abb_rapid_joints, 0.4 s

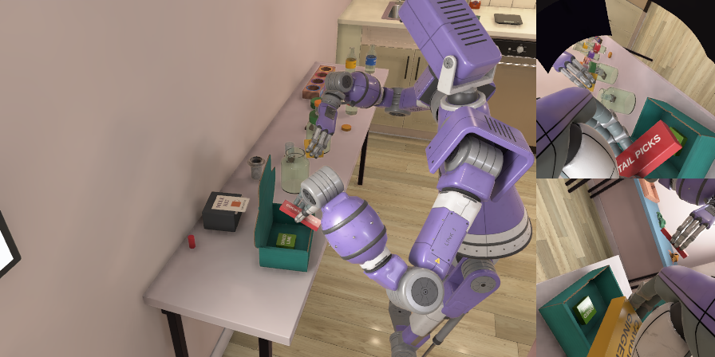R joints 40 54 -16 123 89 -76 -68, 411 -171 256, 48 11 -87, -19 98 2, 80, tips 15 0 125, 21 95 126, 4 96 126, -12 91 122. L joints 38 46 2 120 92 -95 -75, 405 216 286, 48 -13 -87, 26 96 0, 27, tips 15 -27 124, 21 -69 125, 4 -69 126, -13 -69 122. Torso joints 510. Base. Camera 309 1124 1023, 16 -81 -57, -98 -18 -2
T_ROB_R: MoveAbsJ [40.2,54.3,-15.9,122.8,89.4,-75.6,-67.5], vmax, fine, tool0;
T_ROB_R: g_MoveTo 79.8;
T_ROB_R: Set_thumb [15.0,0.5,124.6];
T_ROB_R: Set_index [20.9,95.0,126.1];
T_ROB_R: Set_middle [4.3,95.7,125.7];
T_ROB_R: Set_ring [-12.3,90.7,121.6];
T_ROB_L: MoveAbsJ [38.0,45.9,1.7,119.5,92.2,-95.3,-74.8], vmax, fine, tool0;
T_ROB_L: g_MoveTo 27.3;
T_ROB_L: Set_thumb [15.3,-26.9,123.6];
T_ROB_L: Set_index [20.6,-68.9,125.1];
T_ROB_L: Set_middle [4.0,-69.4,125.5];
T_ROB_L: Set_ring [-12.6,-68.6,122.2];
Set_torso [509.7];
Set_base [0.0,0.0,0.0];

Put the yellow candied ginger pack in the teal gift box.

T_ROB_R: MoveAbsJ [41.9,41.8,-29.0,122.0,69.0,-70.7,-57.0], vmax, fine, tool0;
T_ROB_R: g_MoveTo 65.0;
T_ROB_R: Set_thumb [14.9,11.6,125.4];
T_ROB_R: Set_index [21.0,88.9,126.6];
T_ROB_R: Set_middle [4.6,91.6,125.7];
T_ROB_R: Set_ring [-12.3,90.5,121.6];
T_ROB_L: MoveAbsJ [37.9,45.9,1.8,119.5,92.2,-95.3,-74.9], vmax, fine, tool0;
T_ROB_L: g_MoveTo 12.4;
T_ROB_L: Set_thumb [15.8,-37.2,120.8];
T_ROB_L: Set_index [20.2,-62.4,124.1];
T_ROB_L: Set_middle [4.1,-67.3,124.0];
T_ROB_L: Set_ring [-12.5,-66.9,121.8];
Set_base [0.0,-0.1,0.0];
